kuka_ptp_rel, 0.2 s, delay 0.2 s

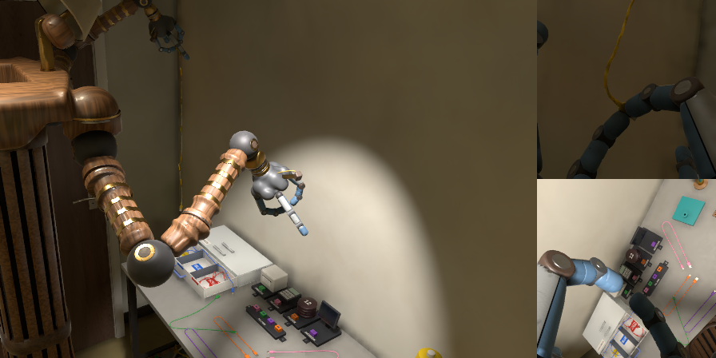R joints 97 69 -69 130 66 -87 -137, 576 -553 639, 60 -8 -80, -74 32 -59, 18, tips 0 -19 163, 146 0 157, 0 18 163, -146 0 157. L joints 73 106 -54 93 85 -92 17, 725 530 977, 62 13 -78, -79 15 -60, 2, tips 0 12 163, 115 0 177, 0 -10 161, -115 0 177. Torso joints 677. Base. Camera -292 -1541 1277, 57 73 -38, 80 -60 6

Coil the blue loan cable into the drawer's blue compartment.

R: PTP_REL {A1 -1.26, A2 -2.99, A3 -5.89, A4 1.53, A5 -5.90, A6 0.94, A7 1.01}
R: GRIP(18.3)
L: GRIP(0.0)
